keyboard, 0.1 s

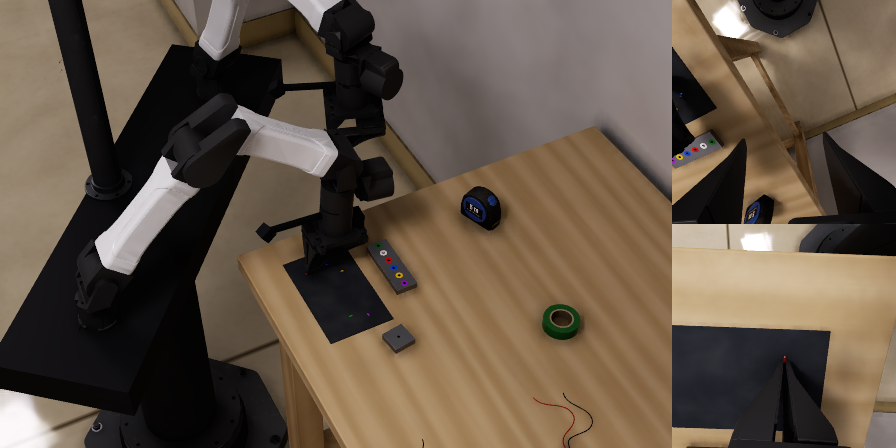R -83 1482 1320, -7 100 -4, -38 1 92, 2. L -42 1356 1515, 4 100 0, -8 1 100, 75. Camera 1497, -2 72 69, 100 3 0

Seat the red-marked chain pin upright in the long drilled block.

R> r5 x2
